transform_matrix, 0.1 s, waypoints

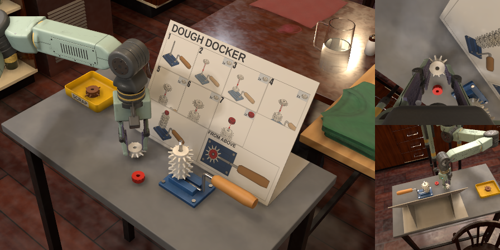R 592 -197 863, 0 0 -100, 64 -77 0, 34. Camera -169 -798 1723, 66 39 -64, 52 -85 1
matrix: 0.769 0.639 0.000 0.592 0.639 -0.769 -0.001 -0.197 -0.001 0.000 -1.000 0.863; gripper: 0.034

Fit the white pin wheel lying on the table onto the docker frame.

matrix: 0.767 0.642 -0.001 0.592 0.642 -0.767 0.004 -0.201 0.002 -0.004 -1.000 0.885; gripper: 0.029
